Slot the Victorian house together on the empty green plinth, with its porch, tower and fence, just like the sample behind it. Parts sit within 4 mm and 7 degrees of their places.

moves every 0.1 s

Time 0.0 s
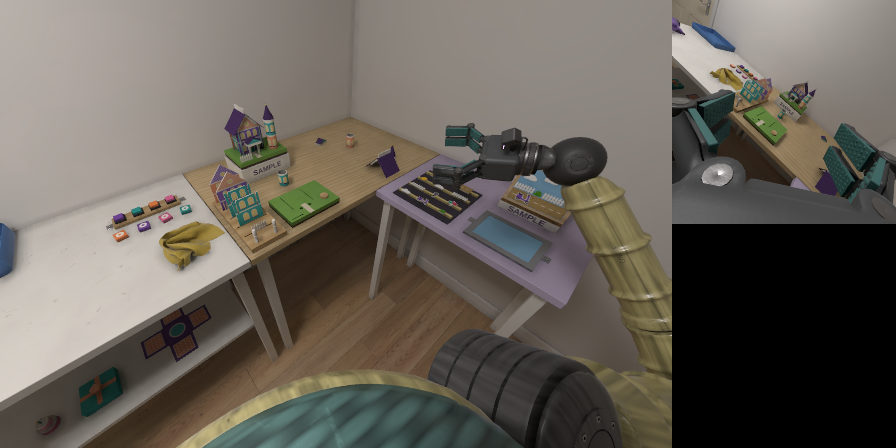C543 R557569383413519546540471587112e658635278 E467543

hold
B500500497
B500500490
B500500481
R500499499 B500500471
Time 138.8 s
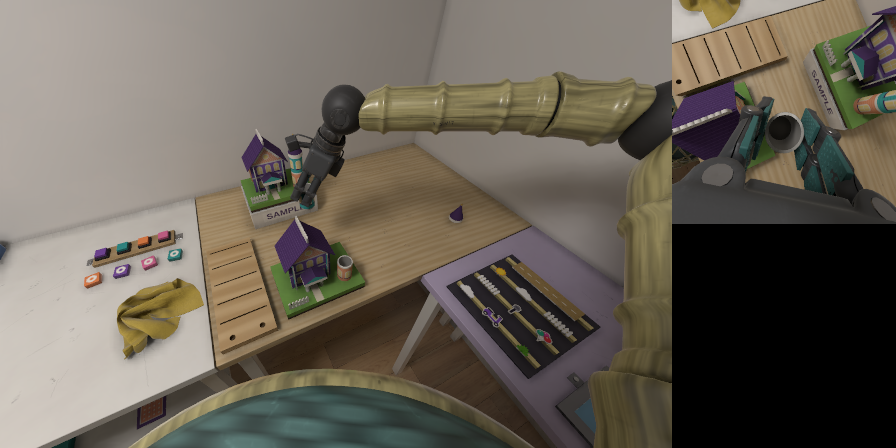C545 R481599379459591510522500598037e618536339 E505545

R535498464499496500500e538505477
R535504464499496499500e537509477
R534510464499495499500e537510476
R533515464499495500500
R530523467499496500500
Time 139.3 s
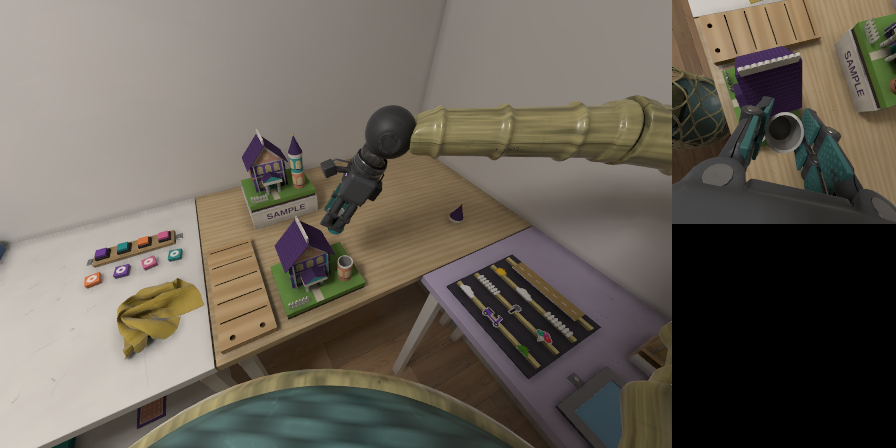C545 R500603359458591506514500599037e638540326 E505545

R527529471499497499500
R520532480499497499500
R512530488
R505524494
R501516498
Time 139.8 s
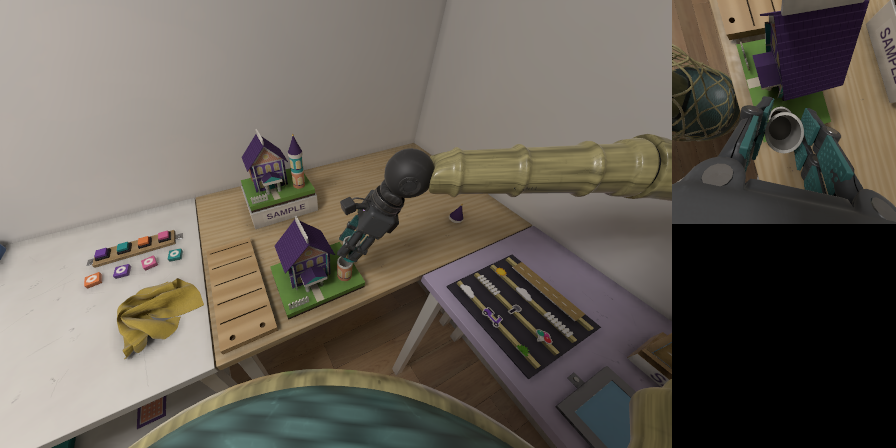C545 R508618351459591504511501599037e647548319 E505545

R500508499
hold
hold
R499499500
R499499500500499500500
hold
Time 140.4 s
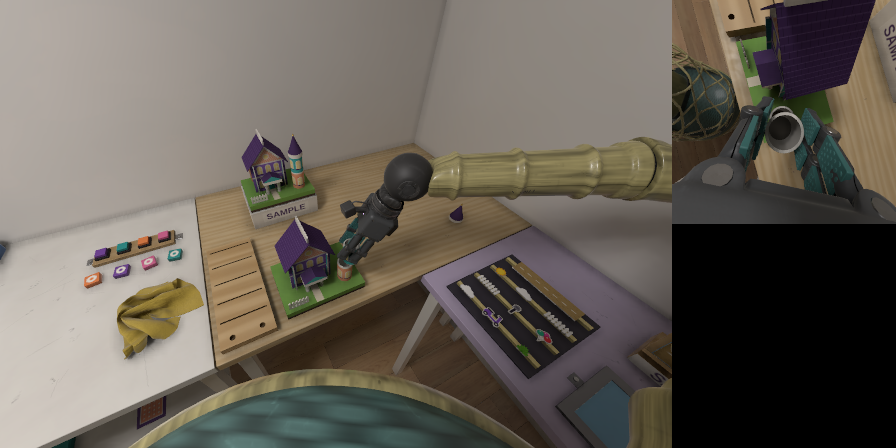C545 R508619351459591503510501599037e647549320 E505545

R498500500
R496501501
R494501501
R494500501
R495500501501500500500
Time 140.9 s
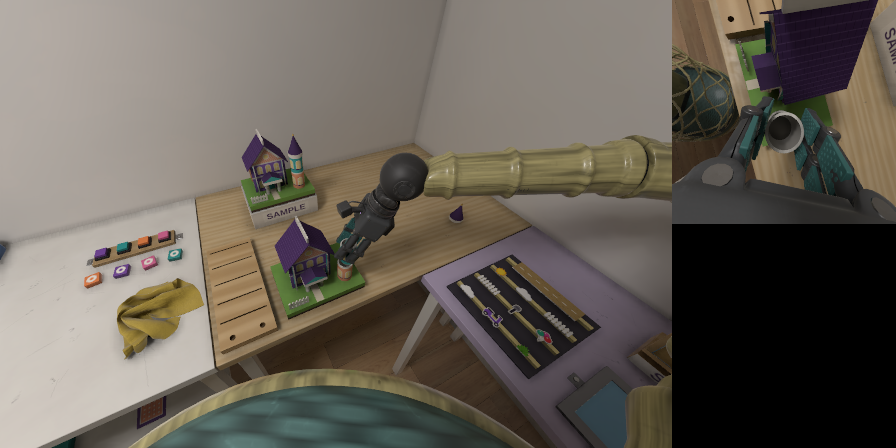C545 R506619351459591503510501600037e646548322 E505545

R494500501
R495501500e497503504
R498502500
R500504500
R500505500
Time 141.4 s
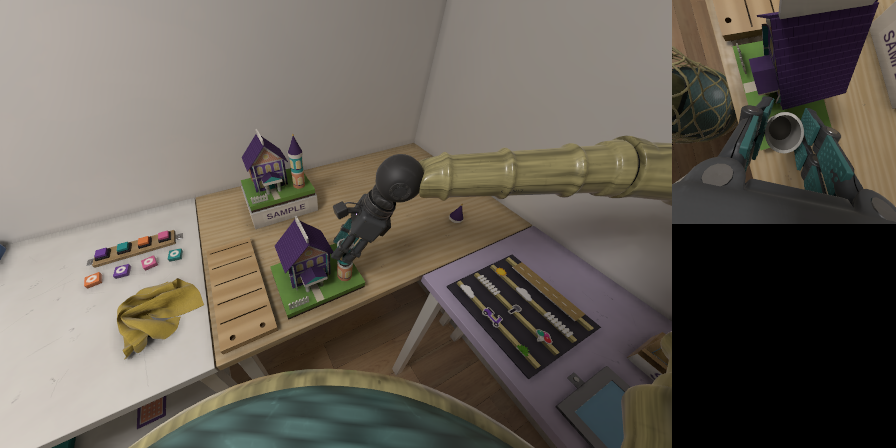C545 R504620351459591504510500600037e644549323 E505545

R500506500
R500506500
R500505500
R499505500
R499504500
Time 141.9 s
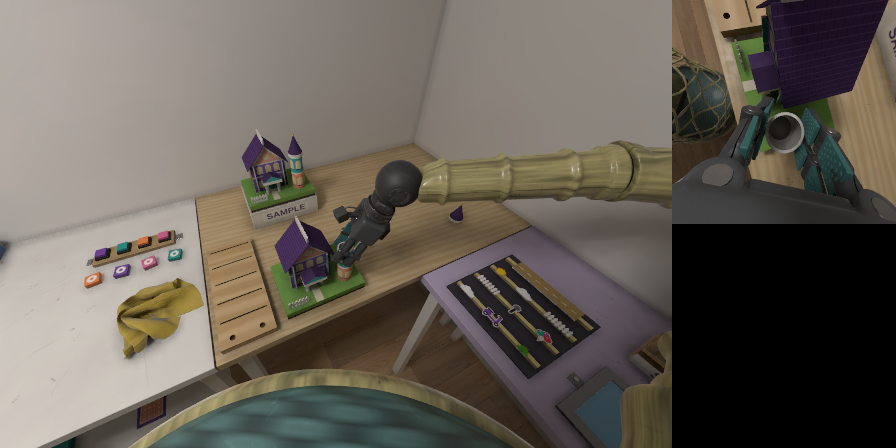C545 R504623351459591504510500600037e644550324 E505545

R500500500
hold
hold
hold
hold
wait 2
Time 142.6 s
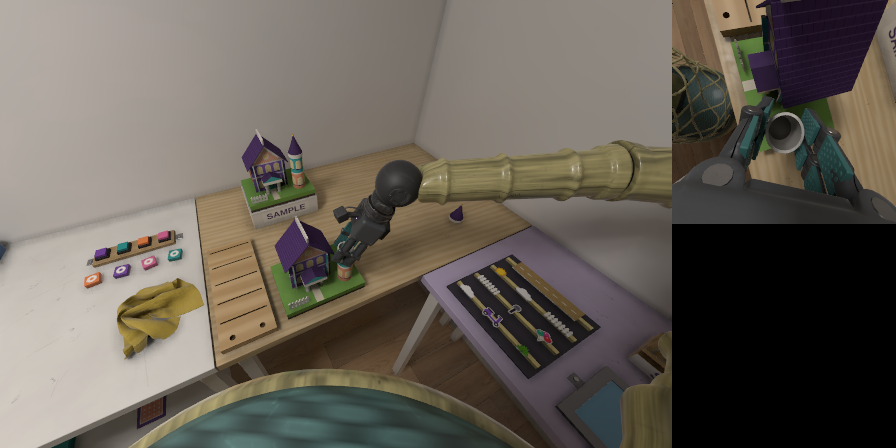C545 R504623351459591504510500600037e644550323 E505545

R499500500500500500517
hold
hold
hold
hold
hold
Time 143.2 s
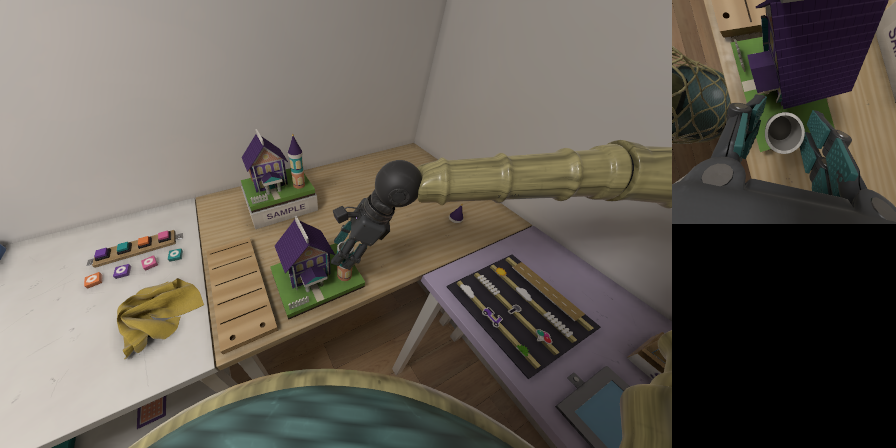C545 R504623351459591504510500600054e644550324 E505545

R504491499
R510480499500501500500
R519469500500502500500
R527465503500504500516
R538471509500507499500
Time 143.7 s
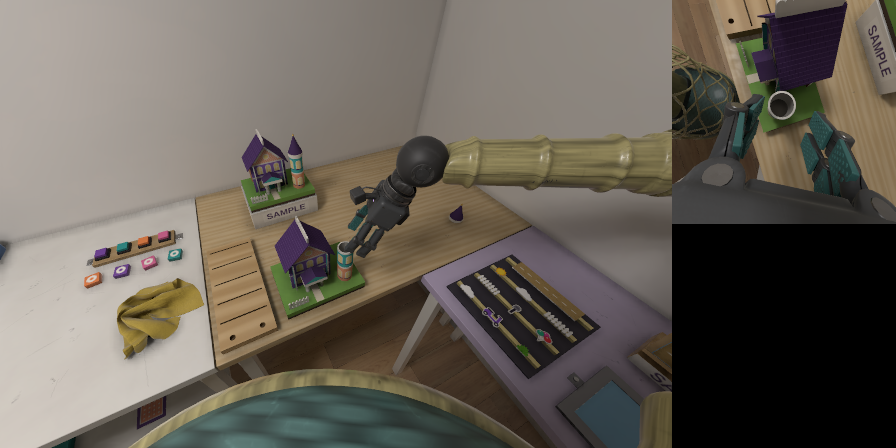C545 R514609353459591506515500599067e651546315 E505545

R545482516499510499500
R548490520499513500500e529509464
R549495522500514500500
R549498523500515499500
R548500523500516499500
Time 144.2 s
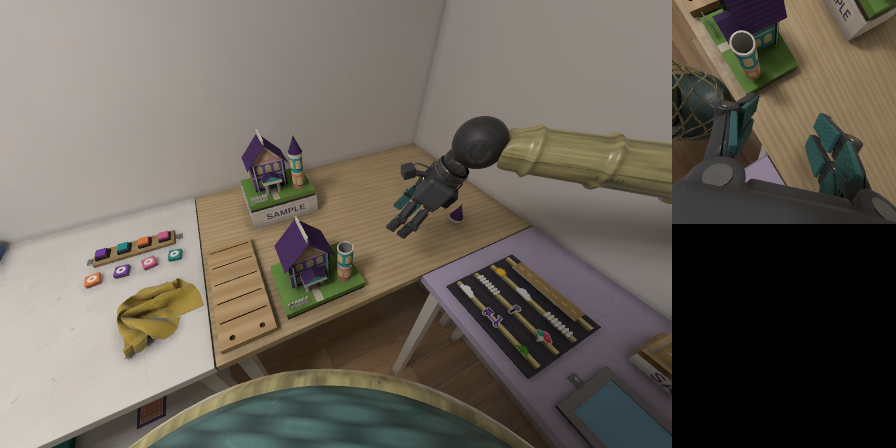C545 R541605364462591516539500592070e666549295 E505545

R548502524500517499500
R548503524500518499500
R547505525500519499500e512511479
R547507525500519499500
R547509525499518499500
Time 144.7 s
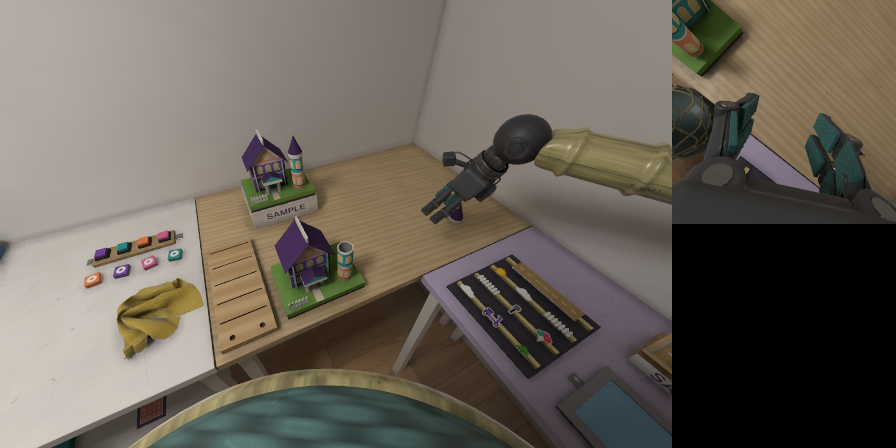C545 R568608378470592527568501573070e673554281 E505545

R546510526500518499500
R545511527500518499500
R544513527500517499500
R544516527500517499500
R542520528500516499500
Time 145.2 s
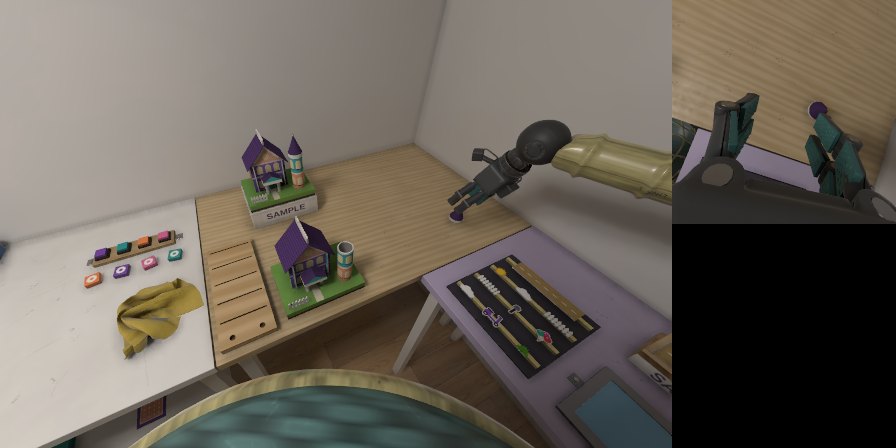C545 R593616392481592534588501548070e676557276 E505545

R538523529501514499500
R534528529501513499500e499511507
R524530525500510499500e497511512
R514530520500507499500e495505514
R505524514501505499500e496503511
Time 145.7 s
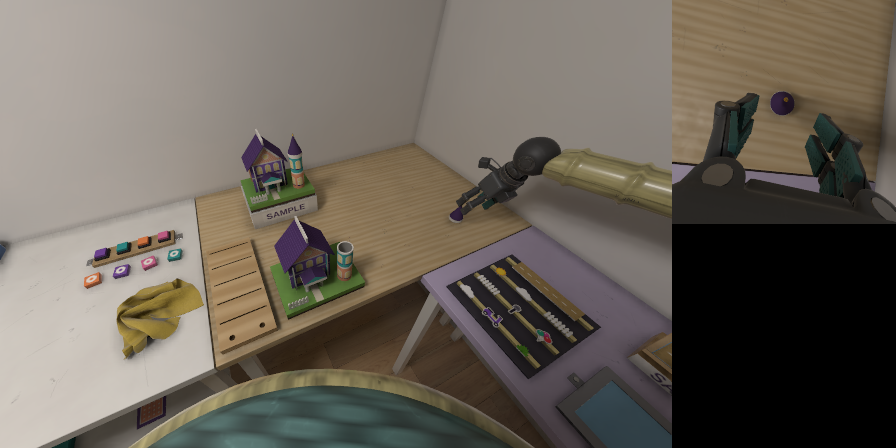C545 R607631405488592536595501530070e675561280 E505545

R498515508
R497507504
R498503501500500500500
R499500500
hold
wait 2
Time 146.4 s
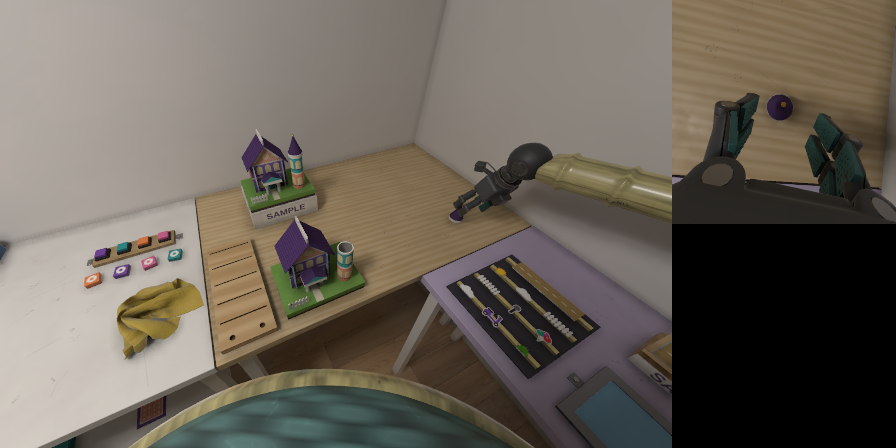C545 R607634407489592537596500529070e674562283 E505545

R498499500
hold
hold
hold
R497507500
R494515501
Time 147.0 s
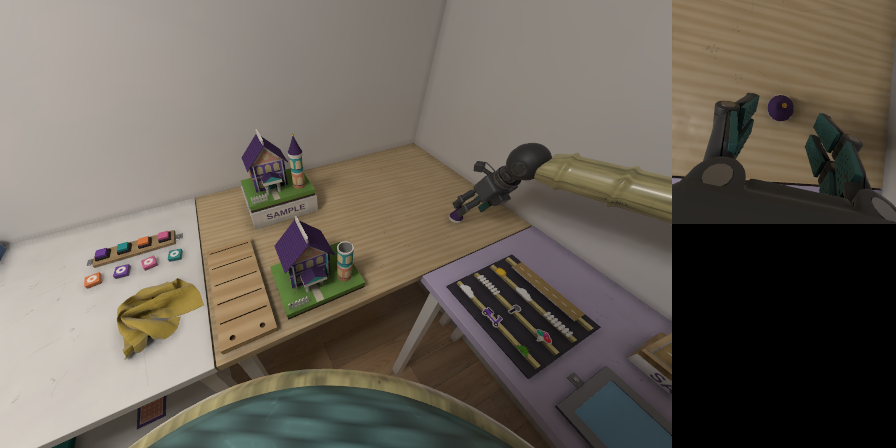C545 R606635407489592537596500529070e674562283 E505545

R494521505
R495522508
R496520508
R498515507
R498510505
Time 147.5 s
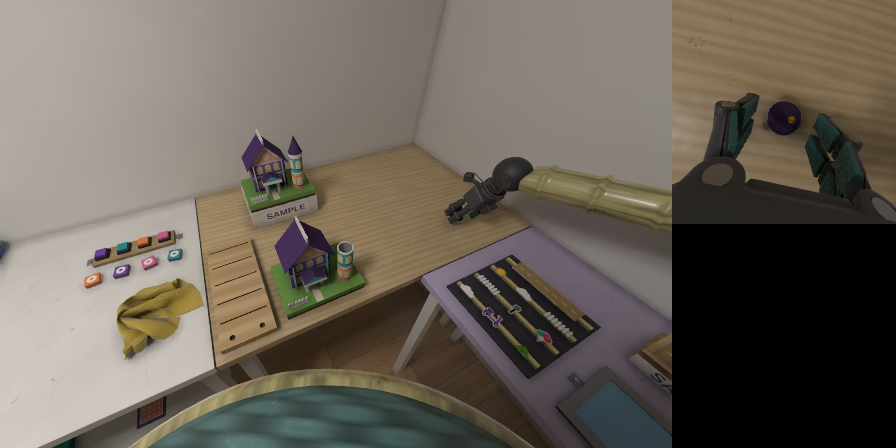C545 R604646410489592537596500529070e671564289 E505545

R498507502
R499504501
hold
hold
R499499500500500500467
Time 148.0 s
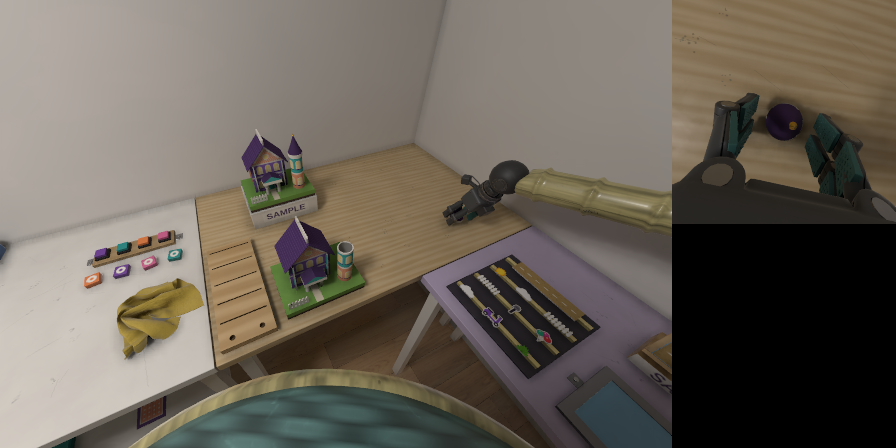C545 R604648411489592537596500529070e671565290 E505545

hold
hold
hold
hold
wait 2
R500499500500500500490
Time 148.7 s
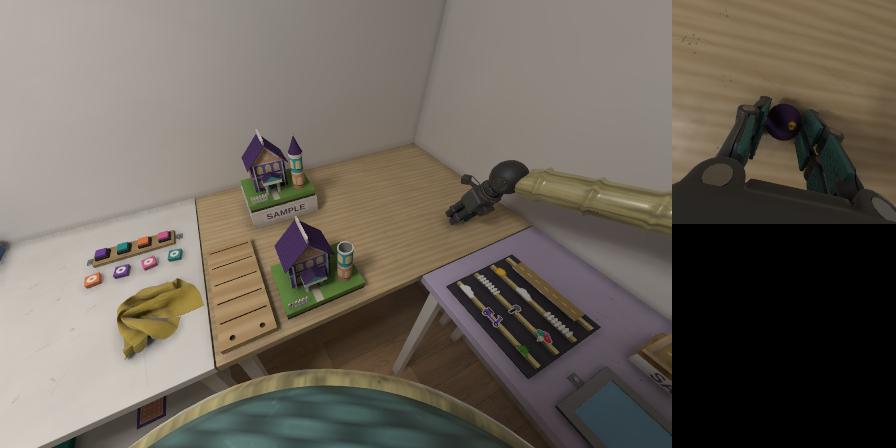C545 R603648411488592537596500529042e671565290 E505545

hold
hold
hold
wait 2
R499492499
R498482498500499500500
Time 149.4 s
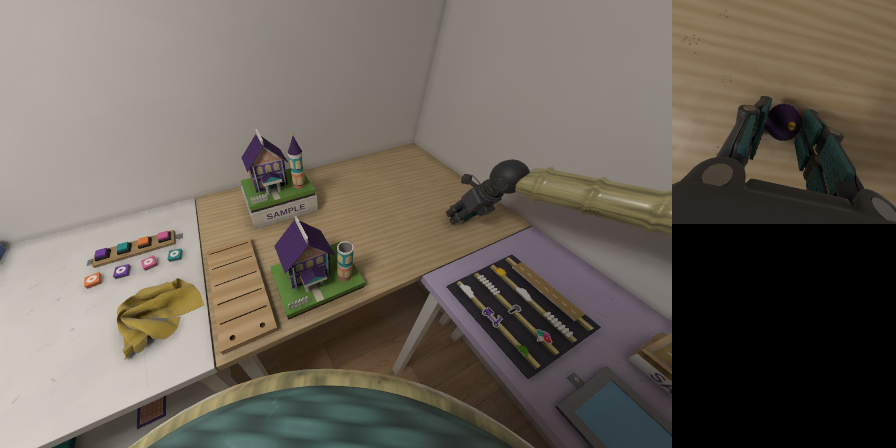C545 R604647411488592537596500529041e671564289 E505545

R492468495500496500500
R485459491500493500500e503491492
R476457485500491500500e502491493
R470461481500489500500
R465466478500488500500
